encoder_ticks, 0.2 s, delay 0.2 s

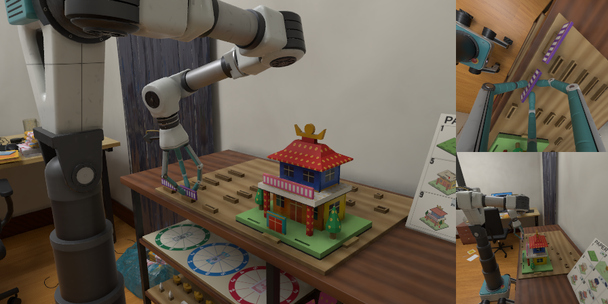R joints 82 3 -109 103 -117 77 -72, 357 126 49, 23 0 -97, 97 0 23, 23, tips 0 -18 199, 15 9 199, -15 9 200. Torso joints 454. Base. Camera -213 -733 432, 63 74 -26, 76 -65 -4
2981,2077,803,3225,721,2920,1226,23,0,-18,199,15,9,199,-15,9,200,454,0,0,2048

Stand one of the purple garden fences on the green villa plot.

2981,2078,803,3225,724,2919,1223,9,0,-10,199,10,5,199,-8,5,200,454,0,0,2048
